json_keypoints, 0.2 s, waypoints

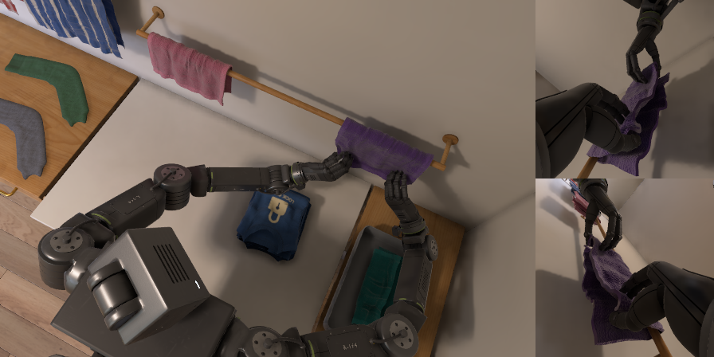R 637 -350 1069, 92 32 22, -39 76 52, 24, tips 13 20 105, 18 56 106, 4 56 105, -11 56 102, -23 59 92. L 632 -203 1057, 88 -38 27, 47 72 -51, 25, tips 13 -19 105, 18 -56 105, 3 -56 105, -10 -57 102, -24 -58 92. Base. Camera 44 -176 1999, 41 12 -90, 44 -90 8
{"right": {"points": [526.8, -388.2, 1042.7, 645.9, -366.5, 1058.0, 628.8, -333.3, 1080.9], "thumb": [12.9, 20.1, 104.7], "index": [17.6, 56.5, 105.7], "middle": [3.8, 56.4, 105.2], "ring": [-10.6, 56.5, 102.1], "little": [-23.0, 58.6, 91.9]}, "left": {"points": [526.5, -157.1, 1024.8, 642.9, -187.0, 1045.9, 621.8, -219.5, 1068.6], "thumb": [12.8, -18.9, 104.8], "index": [17.8, -56.3, 105.4], "middle": [3.3, -56.3, 105.4], "ring": [-10.2, -56.9, 102.2], "little": [-23.6, -58.2, 91.8]}, "base": [0.0, 0.0, 0.000]}

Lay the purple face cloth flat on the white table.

{"right": {"points": [527.0, -389.3, 1041.9, 644.4, -364.4, 1059.3, 630.6, -337.7, 1077.9], "thumb": [12.8, 25.1, 104.7], "index": [17.7, 51.7, 105.7], "middle": [3.8, 52.2, 105.2], "ring": [-10.6, 52.1, 102.1], "little": [-23.0, 54.2, 91.9]}, "left": {"points": [527.0, -155.5, 1023.7, 641.3, -188.8, 1047.2, 624.5, -214.6, 1065.2], "thumb": [12.8, -24.9, 104.8], "index": [17.8, -51.9, 105.4], "middle": [3.3, -52.0, 105.4], "ring": [-10.2, -52.5, 102.2], "little": [-23.1, -53.7, 91.8]}}
